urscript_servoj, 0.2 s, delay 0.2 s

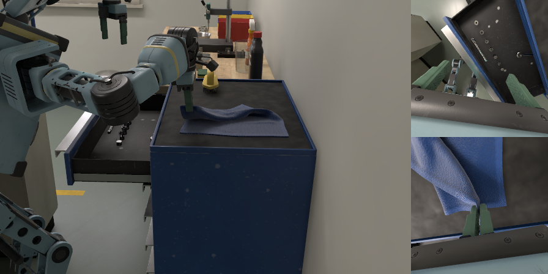R joints 124 90 -78 111 94 -101 68, 400 -503 190, 13 0 -99, -72 -68 -9, 4. L joints 152 0 -91 76 -56 97 -102, 426 -69 327, 0 0 -100, 0 -100 0, 110. Torso joints 399. Camera -463 -1467 654, 64 66 -40, 72 -69 1
servoj([2.1639, 1.5771, -1.3605, 1.9452, 1.6401, -1.7546, 1.1907]) # right
rq_move(245) # right
servoj([2.6501, 0.0003, -1.5843, 1.3304, -0.9802, 1.6941, -1.7772]) # left
rq_move(0) # left
set_torso([0.399])

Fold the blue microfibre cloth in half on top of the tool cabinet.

servoj([2.1003, 1.6737, -1.4015, 1.9831, 1.6147, -1.6505, 1.1278]) # right
rq_move(171) # right
